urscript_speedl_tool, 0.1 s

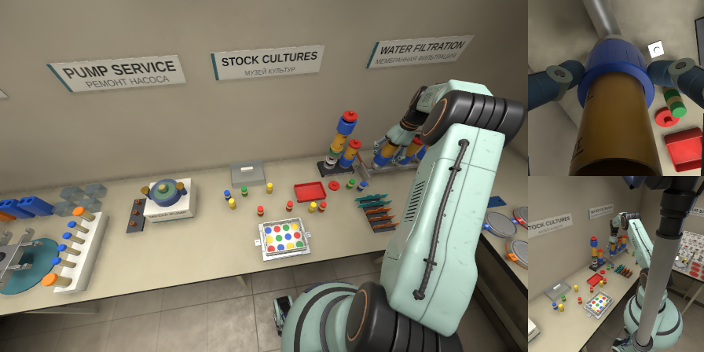R 514 617 555, -1 100 0, -69 -1 -73, 55, tips 0 -35 146, 30 18 146, -31 18 146. Base. Head -9 54. Camera 770, 0 81 58, 100 0 0

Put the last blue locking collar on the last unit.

speedl(in_tool([-0.001, -0.002, 0.025, 0.00, 0.00, 0.00]), a=5)
rq_move(183)
set_thumb([0.000, 0.000, 0.000])
set_index([0.000, 0.000, 0.000])
set_middle([0.000, 0.000, 0.000])
set_base([0.000, 0.000, 0.00])
set_head([0.00, 0.00])
